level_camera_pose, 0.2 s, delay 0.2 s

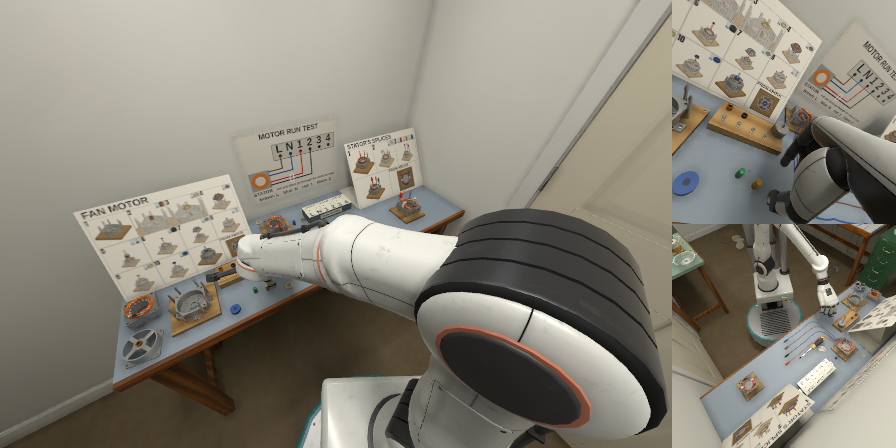R -206 606 429, 1 100 5, -26 -4 97, 26, tips 21 33 177, 22 100 178, 9 62 105, -14 58 94, -30 55 84. Base. Head -1 42. Camera 664, 0 67 74, 100 0 0
R448651357501600505474496597026t500500500i500500500m500500500r500500500l500500500 B500500500 E500500

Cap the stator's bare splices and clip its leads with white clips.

R444653354500600505474495596026t500499500i499500500
